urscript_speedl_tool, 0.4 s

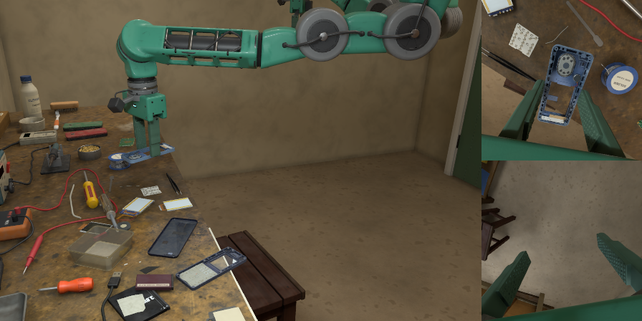R 219 154 1653, 0 100 0, 37 0 93, 104. L -214 341 909, 0 100 0, -68 0 74, 49. Base. Camera 1160, 0 37 93, 100 0 0

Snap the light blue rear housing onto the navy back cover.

speedl(in_tool([0.000, 0.000, 0.000, 0.00, 0.00, 0.00]), a=5) # right
rq_move(0) # right
speedl(in_tool([0.091, -0.107, 0.005, 0.01, 0.01, 1.29]), a=5) # left
rq_move(156) # left
set_base([0.000, 0.000, 0.000])
